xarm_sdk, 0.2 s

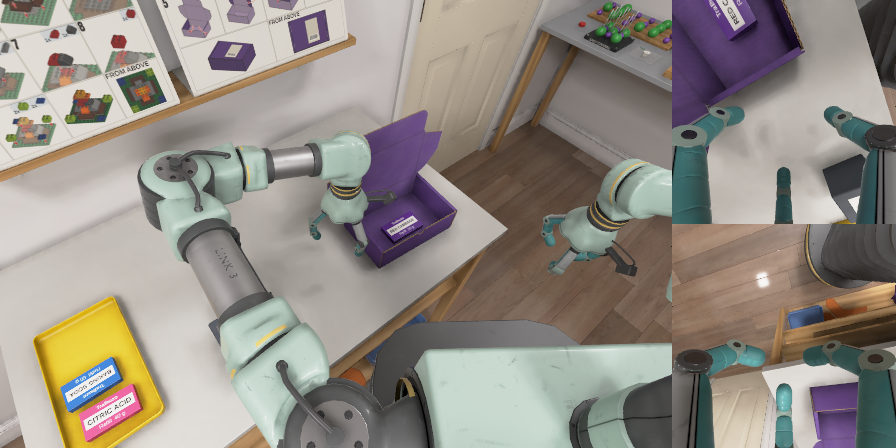R 399 -269 953, 9 1 -100, 17 98 2, 44, tips 0 -30 132, 26 15 133, -26 15 132. L 482 177 931, 1 -1 -100, -84 -54 -1, 97, tips 0 57 146, 49 -28 147, -49 -29 147. Base. Camera -3 224 1624, 59 -4 -80, -3 -100 2
right.set_servo_cartesian([398.6, -268.9, 953.1, 178.8, 4.9, 169.9])
right.set_gripper_position(263)
right.move_thumb(0.0, -29.9, 132.4)
right.move_index(26.1, 15.1, 133.0)
right.move_middle(-25.9, 15.1, 132.4)
left.set_servo_cartesian([482.4, 176.5, 930.8, -179.7, -0.6, -57.1])
left.set_gripper_position(581)
left.move_thumb(0.0, 56.9, 146.5)
left.move_index(48.7, -28.3, 146.8)
left.move_middle(-48.8, -28.6, 147.0)
base.move(0.0, 0.0, 0.0)

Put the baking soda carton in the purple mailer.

right.set_servo_cartesian([398.7, -268.7, 953.2, 178.8, 4.9, 169.9])
right.set_gripper_position(264)
right.move_thumb(0.0, -29.8, 132.4)
right.move_index(26.9, 15.1, 132.4)
right.move_middle(-26.6, 14.7, 132.4)
left.set_servo_cartesian([440.6, 242.9, 929.6, -180.1, -0.3, -56.1])
left.set_gripper_position(582)
left.move_thumb(0.0, 56.8, 146.5)
left.move_index(48.6, -28.6, 146.8)
left.move_middle(-48.4, -28.3, 146.9)
